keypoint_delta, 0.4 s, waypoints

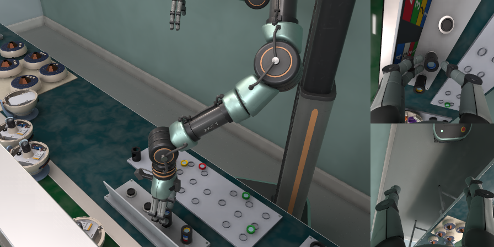R -20 627 1512, 0 100 0, -23 0 -97, 126, tips 0 -75 146, 12 74 147, -12 74 147. L -47 837 703, 1 100 1, 42 -1 91, 33, tips 0 26 145, 12 -25 147, -12 -25 147. Base. Camera 893, 0 61 79, 100 -1 0

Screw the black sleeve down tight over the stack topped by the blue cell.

R500500500500500500500500500 L499501499451500494546499507t500499500i500500500m500501500 B500500500
